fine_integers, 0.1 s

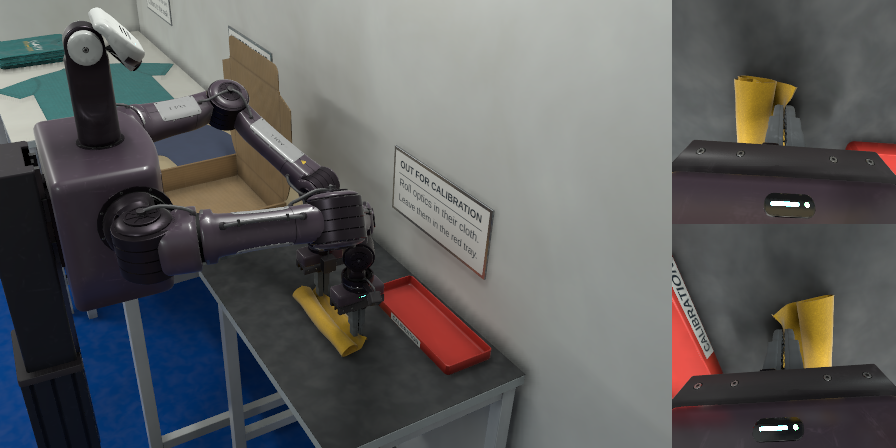R 518 -83 26, 0 0 -100, -100 -4 0, 2. L 510 85 27, 0 0 -100, 100 4 0, 2. Base. Camera -68 -1209 1049, 37 78 -51, 90 -43 0
51827,-8307,2578,-22629,21778,48,183,51011,8491,2691,-21767,-22597,20,179,0,0,0

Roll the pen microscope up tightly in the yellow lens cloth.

50520,-8387,3893,-22611,21764,28,0,49918,8461,4006,-21768,-22607,12,0,-8,-1,-1
